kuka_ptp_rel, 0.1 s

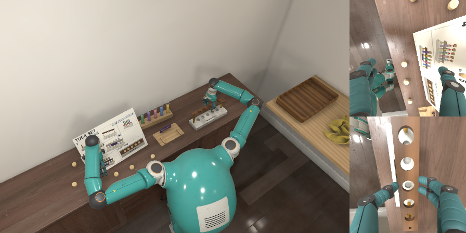R joints 125 85 -86 96 106 -90 24, 533 -316 928, 1 2 -100, 97 25 1, 38, tips 0 -27 145, 12 29 147, -12 28 147. L joints 122 136 -78 118 -69 102 13, 298 502 976, 0 -1 -100, 100 1 0, 126, tips 0 75 145, 12 -74 147, -12 -74 147. Torso joints 357. Base. Camera -581 384 2382, 59 -23 -77, -34 -94 2

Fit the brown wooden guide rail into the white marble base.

R: PTP_REL {A1 -0.33, A2 0.35, A3 0.04, A4 0.51, A5 -0.15, A6 0.68, A7 0.04}
R: GRIP(23.5)
